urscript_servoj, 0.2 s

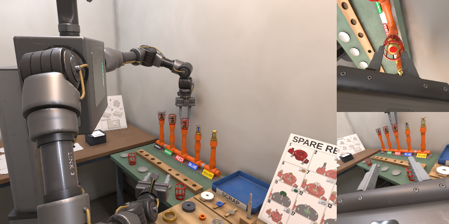R joints 9 36 -67 103 -2 18 -159, 333 -3 185, 31 95 1, 95 -31 0, 66. L joints 98 54 -121 74 -68 11 -158, 537 532 272, 0 0 -100, 100 1 0, 38. Torso joints 902. Base. Camera 268 -837 668, 12 96 -25, 99 -12 1
servoj([0.1601, 0.6221, -1.1775, 1.8056, -0.0273, 0.3109, -2.7712]) # right
rq_move(101) # right
servoj([1.7183, 0.9445, -2.1046, 1.2971, -1.1924, 0.1896, -2.7658]) # left
rq_move(167) # left
set_torso([0.902])
set_base([0.000, 0.000, 0.0000])

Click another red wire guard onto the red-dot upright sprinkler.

servoj([0.1589, 0.6243, -1.1773, 1.8069, -0.0265, 0.3129, -2.7718]) # right
servoj([1.7328, 0.9488, -2.1018, 1.3096, -1.2067, 0.1878, -2.7612]) # left
rq_move(98) # left
set_base([0.000, 0.000, 0.0006])
